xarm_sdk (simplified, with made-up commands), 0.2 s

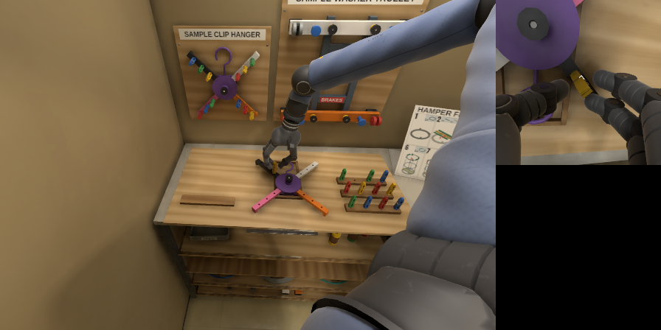R 677 -539 911, 8 18 -98, 50 84 20, 21, tips 0 -22 176, 15 25 178, -15 19 177. Base. Head -32 41. Camera 139 -66 1544, 63 -39 -67, -53 -85 -1
arm.set_servo_cartesian([677.1, -539.1, 910.7, 168.6, -1.1, 149.2])
arm.set_gripper_position(117)
arm.move_thumb(0.0, -21.6, 175.6)
arm.move_index(15.2, 25.3, 177.8)
arm.move_middle(-15.2, 18.5, 176.7)
base.move(0.0, 0.0, 0.0)
head.move(-32.2, 41.3)

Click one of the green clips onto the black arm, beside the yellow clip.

arm.set_servo_cartesian([668.3, -538.0, 934.2, 168.6, -1.1, 149.8])
arm.set_gripper_position(138)
arm.move_thumb(0.0, -23.9, 176.1)
arm.move_index(15.2, 23.5, 177.8)
arm.move_middle(-15.2, 21.5, 177.7)
